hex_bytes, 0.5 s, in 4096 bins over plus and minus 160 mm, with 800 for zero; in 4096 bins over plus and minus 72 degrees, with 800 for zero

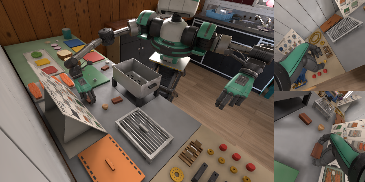R -246 617 634, 1 100 1, 70 0 -71, 74, tips 14 3 124, 23 91 125, 6 91 125, -10 40 66, -22 39 60. L 385 404 423, 1 100 0, 73 -1 69, 30, tips 15 -24 124, 24 -69 125, 6 -69 125, -10 -40 66, -21 -39 59. Base. Camera 638, 5 65 76, 100 -7 0

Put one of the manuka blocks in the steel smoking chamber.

8008008008008008008CC80889180080077D800800786800800800800800800800800800800800800800B07800800800800800800800800800800800800800800800800800800
